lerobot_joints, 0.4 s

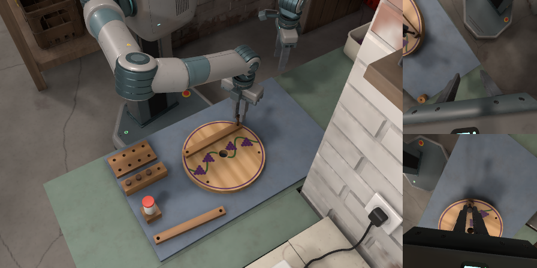R joints 105 22 -110 109 -82 72 -20, 544 -53 881, 0 0 -100, 97 23 0, 16. L joints 108 45 -104 126 -81 81 -48, 485 200 934, 0 0 -100, -80 59 0, 61. Torso joints 631. Base. Camera 1108 -698 1966, -44 37 -81, 65 76 -1
{"right_j1.pos": 104.6, "right_j2.pos": 21.8, "right_j3.pos": -109.7, "right_j4.pos": 108.8, "right_j5.pos": -81.6, "right_j6.pos": 72.4, "right_j7.pos": -19.8, "right_grip.pos": 13, "left_j1.pos": 107.9, "left_j2.pos": 45.0, "left_j3.pos": -104.3, "left_j4.pos": 125.7, "left_j5.pos": -80.6, "left_j6.pos": 81.4, "left_j7.pos": -48.0, "left_grip.pos": 48, "t1.pos": 631.2, "forward.pos": 0.0, "left.pos": 0.0, "turn_left.pos": 0.0}

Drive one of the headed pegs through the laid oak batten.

{"right_j1.pos": 103.0, "right_j2.pos": 21.7, "right_j3.pos": -110.6, "right_j4.pos": 108.7, "right_j5.pos": -83.4, "right_j6.pos": 71.5, "right_j7.pos": -19.5, "right_grip.pos": 6, "left_j1.pos": 107.9, "left_j2.pos": 45.0, "left_j3.pos": -104.3, "left_j4.pos": 125.7, "left_j5.pos": -80.6, "left_j6.pos": 81.4, "left_j7.pos": -48.1, "left_grip.pos": 48, "t1.pos": 631.2, "forward.pos": 0.0, "left.pos": 0.0, "turn_left.pos": 0.0}
